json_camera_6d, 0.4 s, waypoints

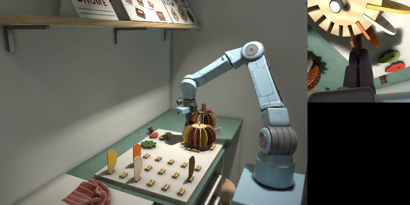R 182 98 1372, 1 97 26, -75 18 -63, 2. Base. Camera 581, 0 -97 -26
{"arm": {"position": [0.182, 0.098, 1.372], "rotation": [0.657, 0.186, -0.731, -0.754, 0.179, -0.632], "gripper": 0.002}, "base": [0.000, 0.000, 0.000]}

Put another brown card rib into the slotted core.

{"arm": {"position": [0.188, 0.100, 1.367], "rotation": [0.657, 0.186, -0.731, -0.754, 0.179, -0.632], "gripper": 0.000}, "base": [0.000, 0.001, 0.000]}
